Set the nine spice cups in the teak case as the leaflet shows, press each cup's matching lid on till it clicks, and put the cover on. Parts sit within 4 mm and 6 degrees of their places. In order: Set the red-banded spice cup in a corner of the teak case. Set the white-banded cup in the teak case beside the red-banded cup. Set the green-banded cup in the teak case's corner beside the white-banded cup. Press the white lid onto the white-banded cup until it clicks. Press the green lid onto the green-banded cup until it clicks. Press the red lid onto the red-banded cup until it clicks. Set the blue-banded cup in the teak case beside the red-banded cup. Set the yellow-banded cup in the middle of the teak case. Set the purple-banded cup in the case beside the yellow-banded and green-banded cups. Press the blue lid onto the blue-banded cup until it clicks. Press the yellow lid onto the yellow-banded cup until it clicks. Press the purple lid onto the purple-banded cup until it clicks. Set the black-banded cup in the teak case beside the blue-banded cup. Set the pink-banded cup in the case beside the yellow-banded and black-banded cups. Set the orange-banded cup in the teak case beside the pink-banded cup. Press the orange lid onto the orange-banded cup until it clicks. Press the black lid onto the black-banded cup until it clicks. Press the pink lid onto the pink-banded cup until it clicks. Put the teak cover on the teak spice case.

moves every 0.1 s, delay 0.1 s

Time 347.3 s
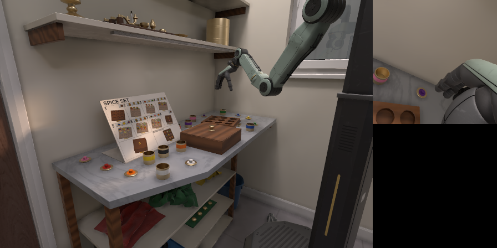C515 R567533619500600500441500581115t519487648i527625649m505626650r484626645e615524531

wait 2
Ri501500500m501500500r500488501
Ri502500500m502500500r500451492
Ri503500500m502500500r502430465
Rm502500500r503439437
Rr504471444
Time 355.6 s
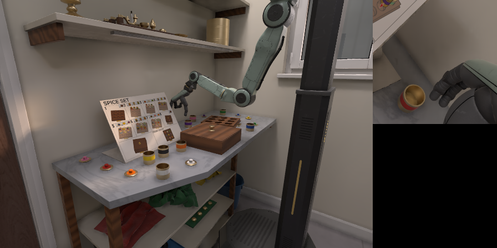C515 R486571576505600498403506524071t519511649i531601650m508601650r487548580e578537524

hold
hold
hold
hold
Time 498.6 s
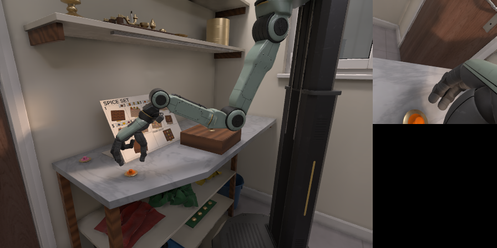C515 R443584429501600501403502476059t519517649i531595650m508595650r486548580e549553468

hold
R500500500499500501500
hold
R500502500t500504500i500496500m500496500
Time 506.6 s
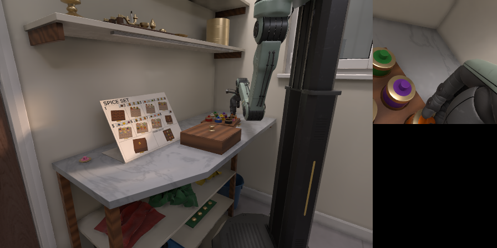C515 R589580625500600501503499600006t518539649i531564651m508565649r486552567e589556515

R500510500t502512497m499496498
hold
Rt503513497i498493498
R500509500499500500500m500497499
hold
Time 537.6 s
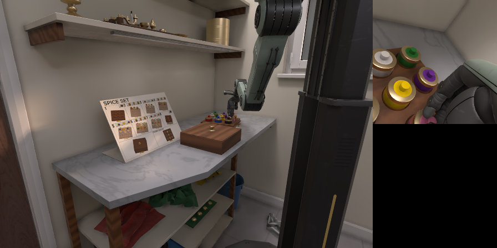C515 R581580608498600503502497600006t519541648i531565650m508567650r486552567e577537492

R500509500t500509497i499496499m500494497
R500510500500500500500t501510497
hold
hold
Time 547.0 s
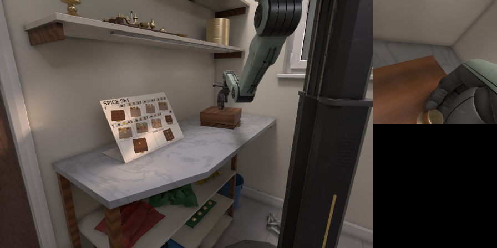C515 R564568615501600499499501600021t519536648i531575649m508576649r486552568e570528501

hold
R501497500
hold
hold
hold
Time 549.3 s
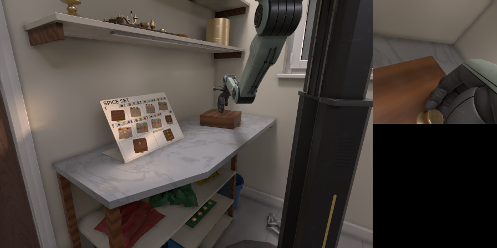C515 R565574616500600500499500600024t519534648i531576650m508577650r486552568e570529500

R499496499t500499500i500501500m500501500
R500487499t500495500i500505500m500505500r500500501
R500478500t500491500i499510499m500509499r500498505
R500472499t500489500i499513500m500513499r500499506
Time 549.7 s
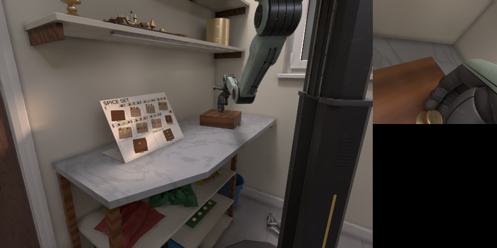C515 R564572615500600500499500600028t519533648i531579650m508580650r486552568e570529500

R500469495t501489500i500512500m500512500r500499506
R501466485t501491501i500509501m500509501r500499506
R501466475r500498505
R501474466m500502500r500498504
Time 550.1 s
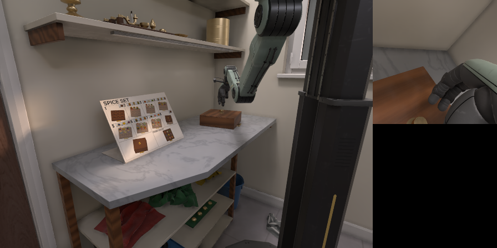C515 R564558612500600501499499600055t519520648i531593650m508594650r486550575e570529500

R502484461t500499500
R502493460
R502498462r500500501
R501505472
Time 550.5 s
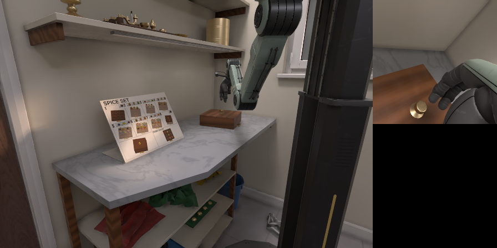C515 R565550596500600502499498600060t520517649i531596650m508596650r486548579e570537492

R500510484
R500508493
hold
hold
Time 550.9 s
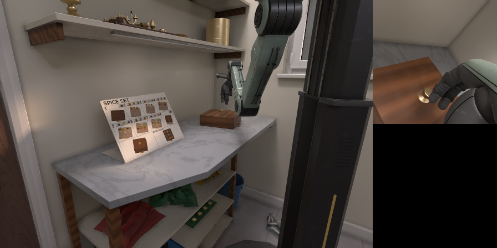C515 R565553588500600501499499600060t520517649i531596650m508596650r486548580e570542485

R500500500
hold
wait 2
R500501500
hold
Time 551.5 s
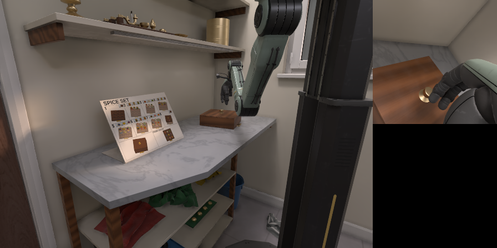C515 R565553588500600500499500600060t520517649i531596650m508596650r486548580e570542485

hold
hold
hold
hold
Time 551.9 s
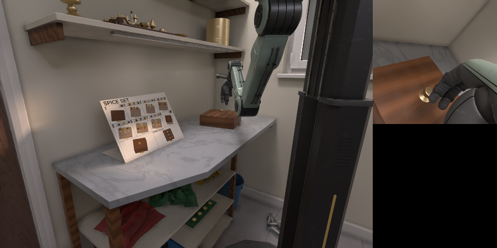C515 R565553588500600500499500600060t520517649i531596650m508596650r486548580e570542485

hold
hold
hold
hold
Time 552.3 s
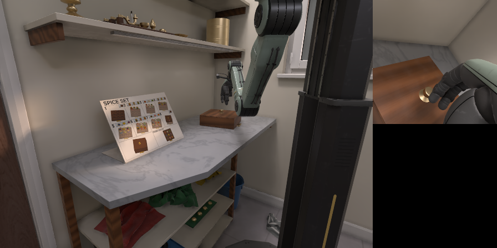C515 R565553588500600500499500600060t520517649i531596650m508596650r486548580e570542485

done
